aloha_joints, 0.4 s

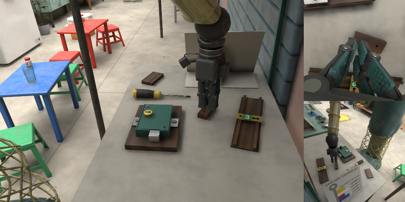R joints 121 7 28 85 -39 -47 75, 836 -56 860, -1 0 -100, 60 80 0, 8. Torso joints 612. Camera 638 -699 1276, 4 85 -52, 99 -10 -8
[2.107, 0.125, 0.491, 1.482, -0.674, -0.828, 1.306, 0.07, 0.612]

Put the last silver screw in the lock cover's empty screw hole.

[2.154, 0.264, 0.564, 1.593, -0.826, -0.886, 0.846, 0.00, 0.612]
